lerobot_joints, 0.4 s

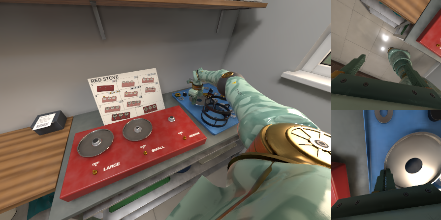R joints 93 56 -119 32 -88 85 -55, 490 -641 55, 1 -1 -100, 5 -100 1, 4. L joints 157 72 -131 121 153 -119 85, 357 353 295, 0 0 -100, 0 -100 0, 110. Torso joints 348. Base. Head -41 40. Camera 127 -56 534, 58 -50 -64, -65 -76 0
{"right_j1.pos": 92.8, "right_j2.pos": 56.0, "right_j3.pos": -119.2, "right_j4.pos": 32.0, "right_j5.pos": -87.6, "right_j6.pos": 84.6, "right_j7.pos": -55.0, "right_grip.pos": 4, "left_j1.pos": 157.0, "left_j2.pos": 72.4, "left_j3.pos": -131.4, "left_j4.pos": 121.4, "left_j5.pos": 153.0, "left_j6.pos": -119.3, "left_j7.pos": 84.6, "left_grip.pos": 100, "t1.pos": 347.8, "forward.pos": 0.0, "left.pos": 0.0, "turn_left.pos": 0.0, "pan.pos": -40.6, "tilt.pos": 39.9}

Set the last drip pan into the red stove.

{"right_j1.pos": 106.3, "right_j2.pos": 60.1, "right_j3.pos": -122.1, "right_j4.pos": 58.6, "right_j5.pos": -98.3, "right_j6.pos": 86.1, "right_j7.pos": -33.3, "right_grip.pos": 0, "left_j1.pos": 157.1, "left_j2.pos": 72.5, "left_j3.pos": -131.4, "left_j4.pos": 121.5, "left_j5.pos": 153.0, "left_j6.pos": -119.3, "left_j7.pos": 84.7, "left_grip.pos": 100, "t1.pos": 347.8, "forward.pos": -0.1, "left.pos": 0.1, "turn_left.pos": 0.0, "pan.pos": -40.6, "tilt.pos": 39.9}
